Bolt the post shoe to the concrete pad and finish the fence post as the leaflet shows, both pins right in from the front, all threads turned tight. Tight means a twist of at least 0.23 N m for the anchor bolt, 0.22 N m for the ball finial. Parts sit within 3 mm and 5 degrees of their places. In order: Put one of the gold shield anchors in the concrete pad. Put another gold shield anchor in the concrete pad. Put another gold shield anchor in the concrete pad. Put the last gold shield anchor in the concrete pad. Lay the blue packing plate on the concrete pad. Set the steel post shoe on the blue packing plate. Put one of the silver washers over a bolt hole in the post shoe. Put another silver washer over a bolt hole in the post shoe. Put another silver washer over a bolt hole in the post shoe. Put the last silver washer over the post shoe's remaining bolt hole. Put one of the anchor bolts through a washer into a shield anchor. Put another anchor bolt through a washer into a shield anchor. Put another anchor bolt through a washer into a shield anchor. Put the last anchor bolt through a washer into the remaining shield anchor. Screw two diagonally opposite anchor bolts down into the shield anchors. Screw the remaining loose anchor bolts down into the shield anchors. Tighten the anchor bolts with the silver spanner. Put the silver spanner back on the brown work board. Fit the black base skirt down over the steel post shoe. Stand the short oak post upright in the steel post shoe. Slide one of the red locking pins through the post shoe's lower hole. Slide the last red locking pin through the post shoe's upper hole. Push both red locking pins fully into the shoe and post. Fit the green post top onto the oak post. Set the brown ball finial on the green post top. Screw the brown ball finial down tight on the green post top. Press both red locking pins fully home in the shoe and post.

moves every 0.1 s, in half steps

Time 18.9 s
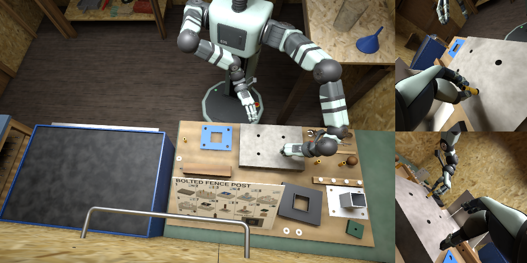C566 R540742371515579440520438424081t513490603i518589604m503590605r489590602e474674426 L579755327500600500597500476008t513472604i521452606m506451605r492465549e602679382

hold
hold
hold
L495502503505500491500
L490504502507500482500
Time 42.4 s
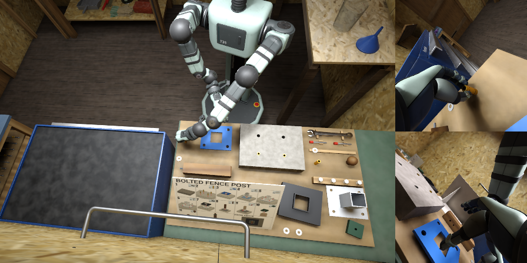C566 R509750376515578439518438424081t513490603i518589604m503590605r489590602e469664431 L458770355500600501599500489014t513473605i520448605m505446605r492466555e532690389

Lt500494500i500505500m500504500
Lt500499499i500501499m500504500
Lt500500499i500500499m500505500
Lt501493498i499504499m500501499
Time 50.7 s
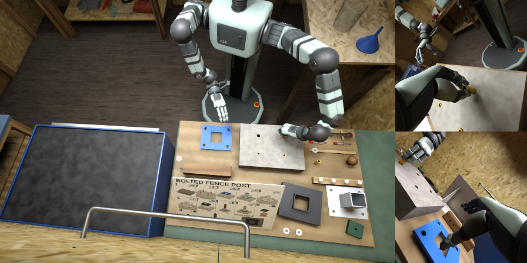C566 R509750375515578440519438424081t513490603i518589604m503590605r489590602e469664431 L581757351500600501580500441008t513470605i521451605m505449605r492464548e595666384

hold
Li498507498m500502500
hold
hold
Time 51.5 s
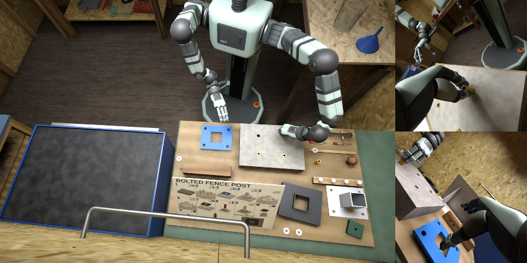C566 R509750375515578440519438424081t513490603i518589604m503590605r489590602e469664431 L581759351500600501580500441008t512470605i520451606m505448606r492464548e594667384

L499516502
L500516503
L499514504t501495499i500503499m500501499
Lt500498500i500501500m500501500
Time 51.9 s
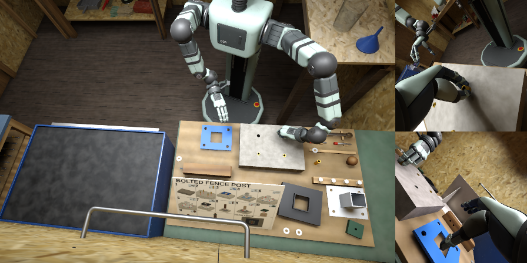C566 R509750375515578440518438424081t513490603i518589604m503590605r489590602e469664431 L581763351500600501580500441008t512471605i520451606m505448605r492465549e594670382

Lt500501500i500499500m500499500
hold
Lt500501500i500499500m500499500
Li500499500m500498500
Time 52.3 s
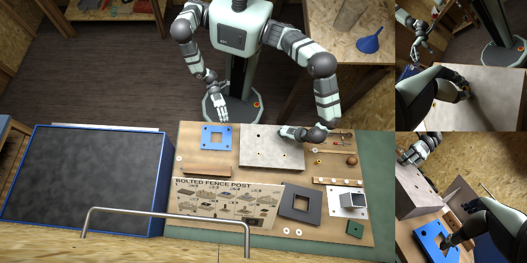C566 R509750375515578440518438424081t513490603i518589604m503590605r489590602e469664431 L581763351500600501580500441012t512473605i520450606m505447606r492465549e594670382

Lt500503500i499497500m500497500
Lt500506500i499493500m500494500r500500502
Lt501506499r500501504
Li500496499r500501504
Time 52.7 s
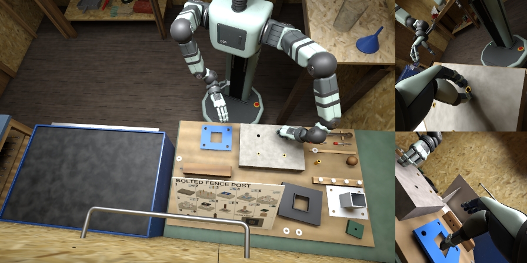C566 R509750375515578440519438424081t513490603i518589604m503590605r489590602e469664431 L581763351500600501580500441023t513478605i519443606m505441606r492466552e594670382

Lm500500499r500501503
Lm500501500r500500502
Lr500500502
Lm500501500
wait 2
L500480503
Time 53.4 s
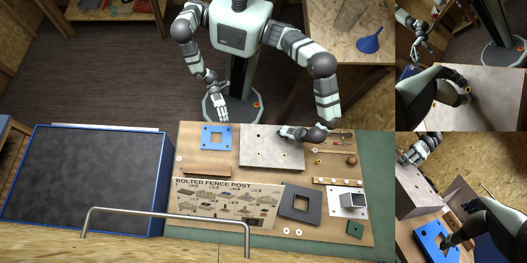C566 R509750375515578440519438424081t513490603i518589604m503590605r489590602e469664431 L581763351500600501580500441024t513479604i519443605m505442605r492466556e594670382

L503462500500498500500t500502500i500497500m500498500
L515464492500488500500t500503500m500497500
L528476480500476500500
L538488472500470500500
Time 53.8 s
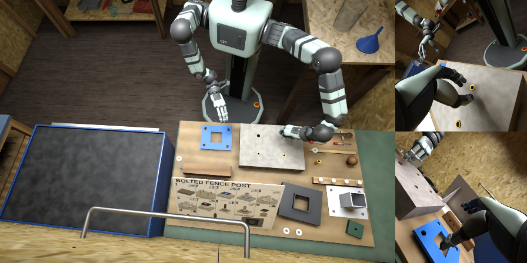C566 R509750375515578439518438424081t513490603i518589604m503590605r489590602e469664431 L584756348500600501586500448029t513481604i519440605m505440605r492466556e599667385

L542496470500466500500
L542498470498466499500
L540496469498466499500
L540496469497466500500
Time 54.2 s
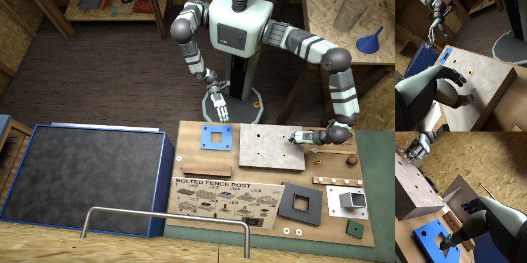C566 R509750375515578440518438424081t513490603i518589604m503590605r489590602e469664431 L594756341500600501596500472030t513482604i519440605m505440605r492466556e609672388

L540498469499466502500
L543498469500464500500
L543498469500464500500
L540498469498466499500
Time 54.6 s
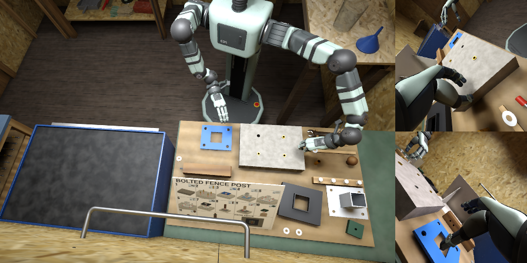C566 R509750375515578440519438424081t513490603i518589604m503590605r489590602e469664431 L602756334500600501600500496030t513482604i519440605m505440605r492466556e616677390

L540498469498466499500
L540498469498466499500
L540498469498466499500
L538498472500468500500
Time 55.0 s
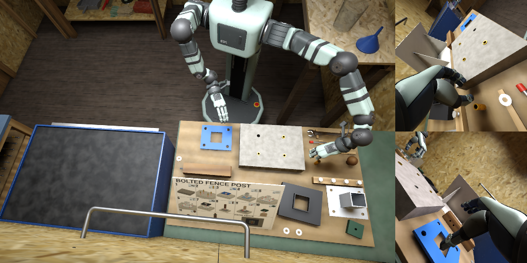C566 R509750375515578440519438424081t513490603i518589604m503590605r489590602e469664431 L613756325500600500597500525030t513482604i519440605m505440605r492466556e620682391

L535498475500472500500
L523508486498480499500
L510518495498490499500
L500512500
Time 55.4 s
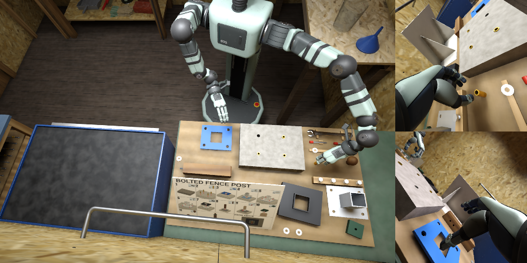C566 R509750375515578440519438424081t513490603i518589604m503590605r489590602e469664431 L618759320500600501592500540030t513482604i519440605m505440605r492466556e621687391

L500502503
hold
hold
hold
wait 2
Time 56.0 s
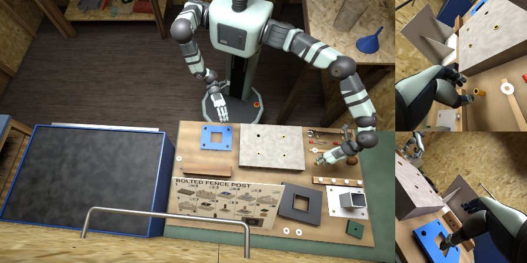C566 R509750375515578440519438424081t513490603i518589604m503590605r489590602e469664431 L618759320500600500592500540030t513482604i519440605m505440605r492466556e621688391

L495496506
hold
hold
hold
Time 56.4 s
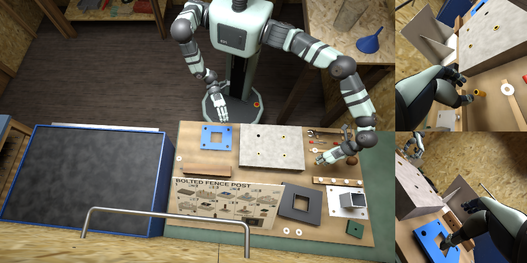C566 R509750375515578440518438424081t513490603i518589604m503590605r489590602e469664431 L618759320500600500592500540030t513482604i519440605m505440605r492466556e621687391

L498516506500498500500
L498534506
L498536506
L497532503499500502500
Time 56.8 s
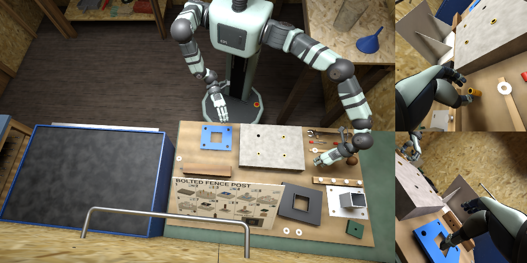C566 R509750375515578440519438424081t513490603i518589604m503590605r489590602e469664431 L618766320500600501591500540030t513482604i519440605m505440605r492466556e621691390

L496528505
L498524506
L498512506
hold
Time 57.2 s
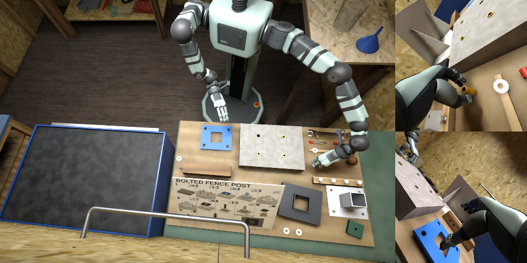C566 R509750375515578440518438424081t513490603i518589604m503590605r489590602e469664431 L618771320499600500591500540030t513482604i519440605m505440605r492466556e621695390

hold
Lt500498500m500502500
Lt500495500i500504500m500505500
Lt500495500m500505500
Lt500496500i500504500m500505500
Lt500496500i500504500m500505500
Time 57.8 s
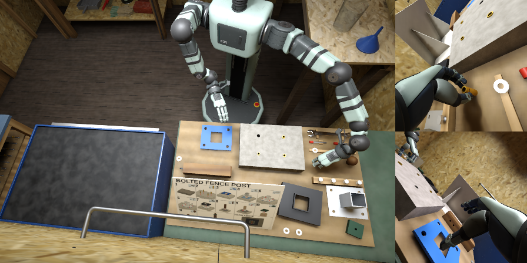C566 R509750375515578440519438424081t513490603i518589604m503590605r489590602e469664431 L618771320499600500591500540021t513477604i519443605m505444605r492466556e621695390

Li500504500m500505500
Lt500497500i500504500m500505500
Lt500496500i500504500m500505500
Lt500496500i500504500m500505500
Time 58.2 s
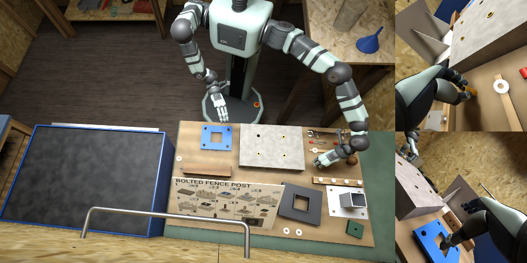C566 R509750375515578440519438424081t513490603i518589604m503590605r489590602e469664431 L618771320499600500591500540012t513474605i519449605m505450606r492466556e621695390

Lt500501500i500504500m500500499
Li500504500m500500499
Li500505500
hold
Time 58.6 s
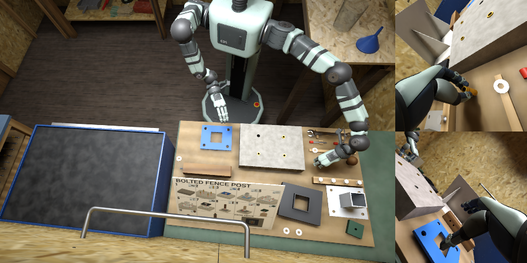C566 R509750375515578440519438424081t513490603i518589604m503590605r489590602e469664431 L618771320499600500591500540011t513476605i520453606m505451605r492466556e621695390

Lt500493498i500501499m500502499r500500499
Li500499499r500500498
Li500500499r500500497
Lt500495499m500503499
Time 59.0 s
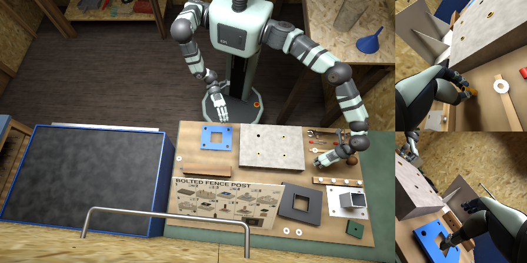C566 R509750375515578440518438424081t513490603i518589604m503590605r489590602e469664431 L618771320499600500591500540009t513473604i520452605m505451605r492466554e621695390

Li499502499r500500498
Lr500499498
L499494504
L499476504i500502500
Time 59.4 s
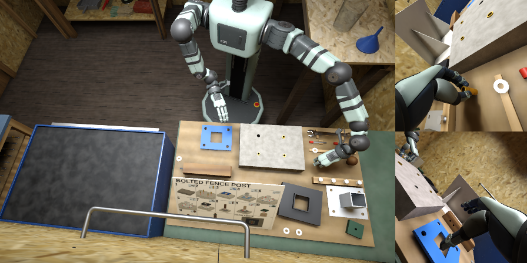C566 R509750375515578440518438424081t513490603i518589604m503590605r489590602e469664431 L618770320499600500592500540009t513473604i519453605m505451605r492465551e621695390

L499456504r500500499
L498442506
L493434508
L476430516498508499500
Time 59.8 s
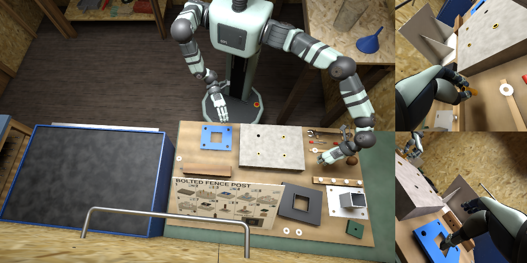C566 R509750375515578440518438424081t513490603i518589604m503590605r489590602e469664431 L618759320499600500592501540009t513473604i520453605m505451605r492465550e621687391

L457434526500516497500
L435454536501522498500
L417478544500528500500t501494499i499502499m500504498e473442503
L411494548502530501500t501495499r500499499
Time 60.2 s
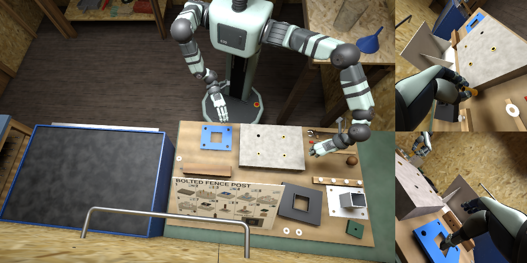C566 R509750375515578440518438424081t513490603i518589604m503590605r489590602e469664431 L604750327500600500597500525008t513473604i520453605m505451605r492465550e616671393

L408498548502530501500
L407498546500530500500t500494499
L410498546500530500500
L408498548500530500500
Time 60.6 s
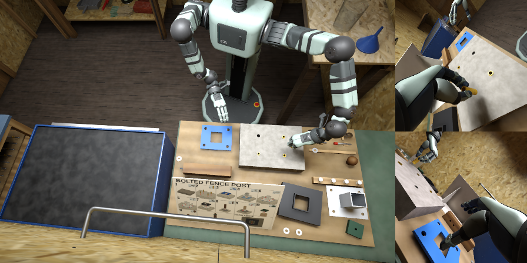C566 R509750375515578440518438424081t513490603i518589604m503590605r489590602e469664431 L584750337500600500600500502008t513473605i519453605m506451605r492465549e606662392

L408498548500530500500
L408496545502530501500
L411498545502530501500
L414498545500530500500
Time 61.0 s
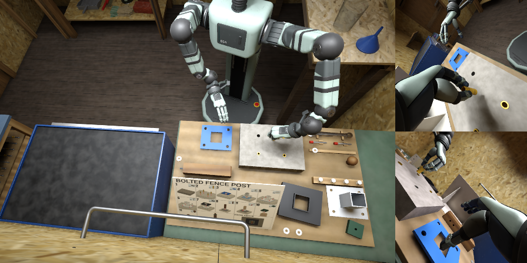C566 R509750375515578440518438424081t513490603i518589604m503590605r489590602e469664431 L564750347500600500598500479008t513473605i519453605m506451605r492465549e594656390

L423500540500526500500
L441504531500520500500
L463512521500512500500
L482520511
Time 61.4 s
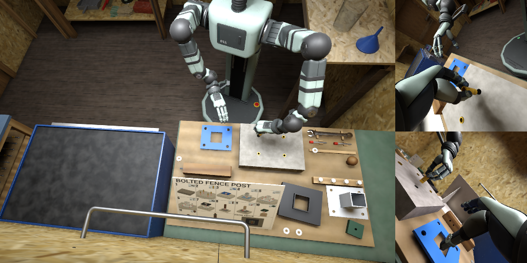C566 R509750375515578440518438424081t513490603i518589604m503590605r489590602e469664431 L552751354501600500594499465008t513473605i519453605m506451605r492465549e584655389

L495522503
L499514502
hold
hold
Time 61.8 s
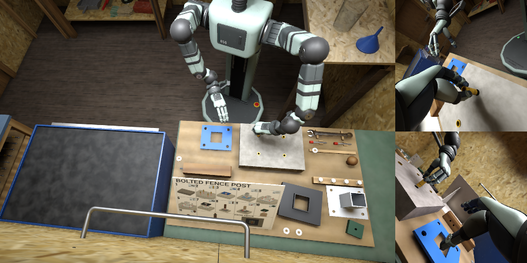C566 R509750375515578440518438424081t513490603i518589604m503590605r489590602e469664431 L551755354500600500593500464008t513473605i519453605m506451605r492465549e583656388

hold
L500498503
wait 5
L500498503
hold
hold
hold
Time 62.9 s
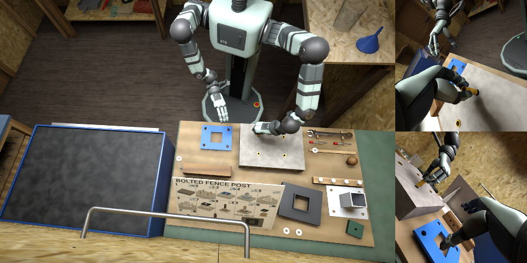C566 R509750375515578440519438424081t513490603i518589604m503590605r489590602e469664431 L551755354500600500593500464008t513473605i519453605m506451605r492465549e583656388

L496502502502500491500
L494504500506500481500
L492504501507502480500
L492502501504500483500
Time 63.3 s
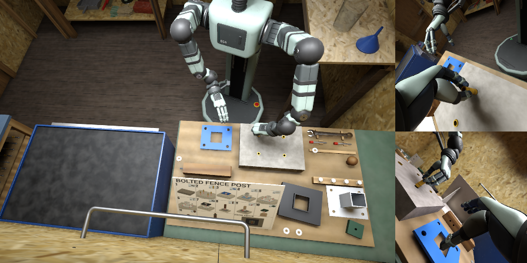C566 R509750375515578440518438424081t513490603i518589604m503590605r489590602e469664431 L550756354511599504593491463008t513473605i519453605m506451605r492465549e578657387

L496502502
L500504503500500497500
L499504502
L496502502
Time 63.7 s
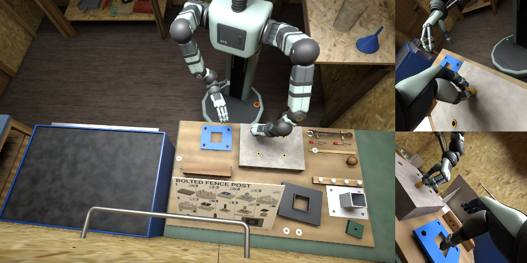C566 R509750375515578440519438424081t513490603i518589604m503590605r489590602e469664431 L550757354515599504592488464008t513473605i519453605m506451605r492465549e576657387

L493500502500500500500
hold
L500498503498500509500t499494498i500501500m499503499
L507496504494500516500
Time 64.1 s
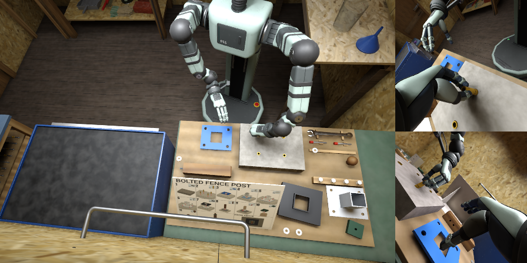C566 R509750375515578440518438424081t513490603i518589604m503590605r489590602e469664431 L549757354513599504593490464008t513473605i520453605m505451605r492465549e577657386

L510498506493500520500
L509498508494500519500
L506500505496500510500
hold
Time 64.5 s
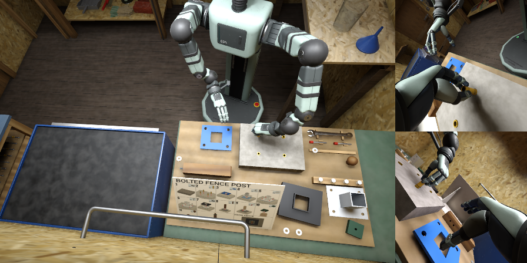C566 R509750375515578440519438424081t513490603i518589604m503590605r489590602e469664431 L551757354500600500593500464008t513472604i520452605m505451605r492465549e583658386

L500502503
L500502503
hold
hold
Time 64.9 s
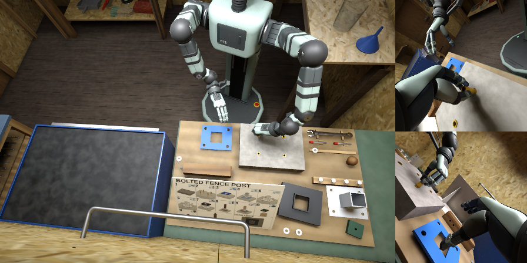C566 R509750375515578440519438424081t513490603i518589604m503590605r489590602e469664431 L551758354500600500593500464008t513472604i520452605m505451605r492465549e583658386

hold
hold
hold
L500506503
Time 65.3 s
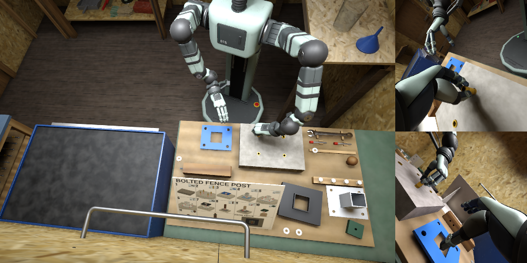C566 R509750375515578440518438424081t513490603i518589604m503590605r489590602e469664431 L551758354500600500593500464008t513472604i520452605m505451605r492465549e583658386

L500514503
L499516504
L499516502
L500516503
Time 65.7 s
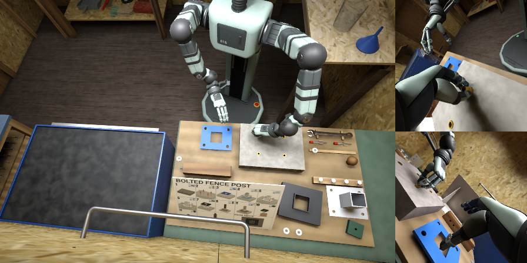C566 R509750375515578440518438424081t513490603i518589604m503590605r489590602e469664431 L551762354500600500593500464008t513472604i520452605m505451605r492465549e582661385

L500514503t500497499m500503499r500500501
Lt500499500i500501500m500501500r500500501
Lt500501500i500499500m500499500r500500499
Lr500500499
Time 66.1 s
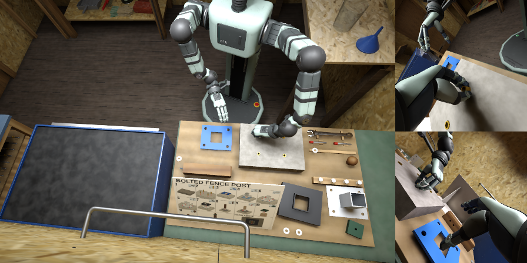C566 R509750375515578440518438424081t513490603i518589604m503590605r489590602e469664431 L551764354500600500593500464009t513473605i520452606m505451606r492465550e582662384

Lt500501500i500499500m500499500
Lt500501500i500499500m500499500
Lt500503500i500496500m500497500
Lt500506500i500492500m500494500r500501502
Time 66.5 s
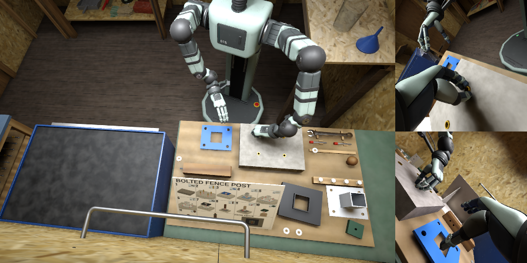C566 R509750375515578440518438424081t513490603i518589604m503590605r489590602e469664431 L551764354500600500593500464012t513475605i520450606m505449605r492465549e582662384

Lt500504500m500494500r500501504
Lr500501504
L497500503r500501504
hold
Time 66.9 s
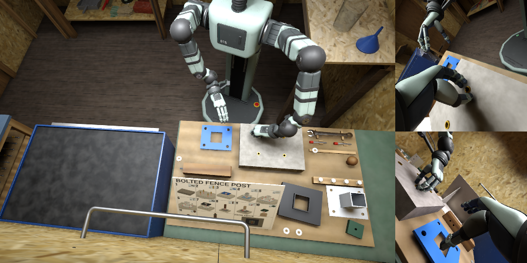C566 R509750375515578440518438424081t513490603i518589604m503590605r489590602e469664431 L551764354500600500593500464024t513479605i520443606m505443605r492466553e582662384

Lr500500502
L500498503
hold
Lm501500500
hold
R495498503
